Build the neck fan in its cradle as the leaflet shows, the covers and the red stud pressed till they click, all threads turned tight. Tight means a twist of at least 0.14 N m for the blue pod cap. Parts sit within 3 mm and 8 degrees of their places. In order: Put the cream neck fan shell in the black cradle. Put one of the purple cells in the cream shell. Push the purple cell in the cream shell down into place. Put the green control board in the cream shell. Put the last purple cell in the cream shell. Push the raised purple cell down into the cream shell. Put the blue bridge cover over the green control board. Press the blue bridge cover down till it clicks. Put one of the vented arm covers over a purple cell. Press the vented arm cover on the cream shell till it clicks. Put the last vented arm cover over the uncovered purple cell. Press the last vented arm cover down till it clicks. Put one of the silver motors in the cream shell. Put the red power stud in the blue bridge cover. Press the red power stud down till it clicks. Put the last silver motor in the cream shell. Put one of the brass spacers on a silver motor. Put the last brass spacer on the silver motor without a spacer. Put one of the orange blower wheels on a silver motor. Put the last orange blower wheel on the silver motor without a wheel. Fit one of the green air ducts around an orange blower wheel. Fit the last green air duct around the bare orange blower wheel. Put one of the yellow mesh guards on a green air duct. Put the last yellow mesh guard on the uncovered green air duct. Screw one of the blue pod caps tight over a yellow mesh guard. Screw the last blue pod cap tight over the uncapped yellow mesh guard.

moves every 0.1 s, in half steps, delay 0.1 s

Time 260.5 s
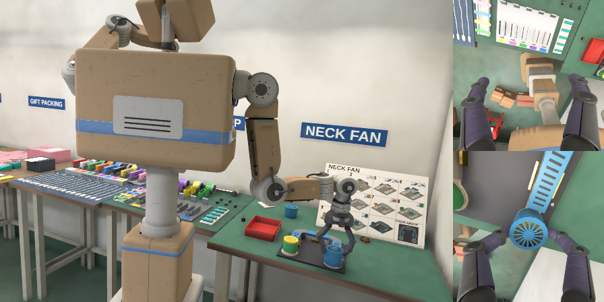C510 R597628492499600500597501478052t500466646i500534646e533571473 L438528581500600500599500484126t500575646i500426647e392453551

R499496498498618499500
R499496498500616500500
R499496498500620500500
R499496498500618500500
R497496497498616499500
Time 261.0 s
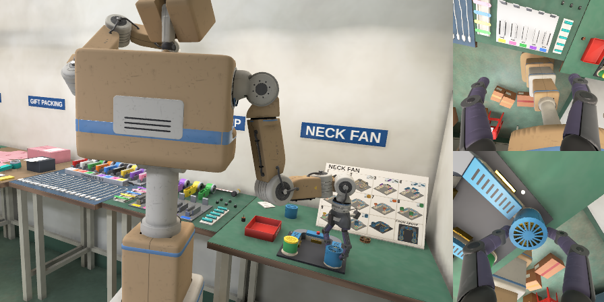C510 R597628492499600500526500403052t500465646i500534646e536571472 L438528581500600500599500484126t500575646i500426647e392453551

R497496497498618499500
R499496498500614500500
R499496498500616500500e515496504
R499496498498618499500e508498502
R499496498498616499500e504498501
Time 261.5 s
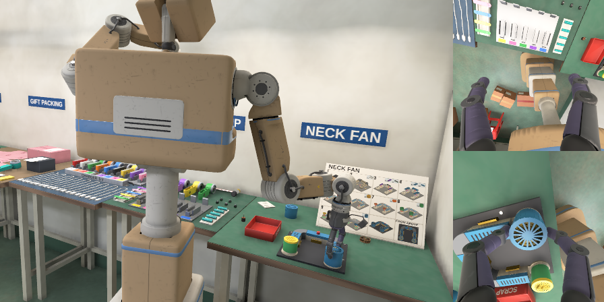C510 R597628492499600500427500431052t500465646i500534646e541569471 L438528581500600500599500484126t500575646i500426647e392453551

R499496498500618500500e506498502
R499496498500608500500
R499496498500594500500e508498502
R499496498500568500500
R499496498500532500500
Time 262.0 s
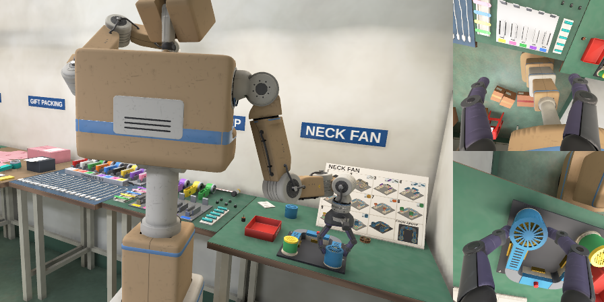C510 R597629492499600500402499520052t500466646i500534646e542569471 L438528581500600500599500484126t500575646i500426647e392453551

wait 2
Rt500507499i500489498
Rt500503500i500496500
Rt500499500i500501500
Rt500497500i500503500
Rt500495500i500504500
Rt500494500i500505500
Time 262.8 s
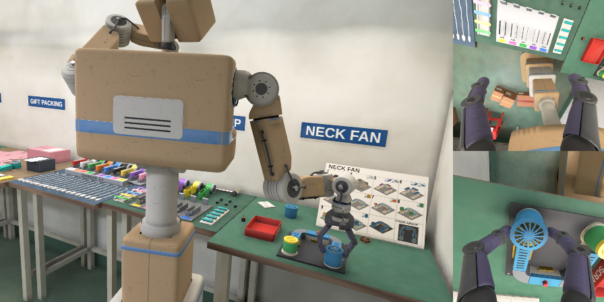C510 R597628491499600500404499528057t500464646i500537647e543569471 L438528581500600500599500484126t500575646i500426647e392453551

hold
Ri500502500
R498496499500496500500
R498496499500474500500
R498496499500448500500
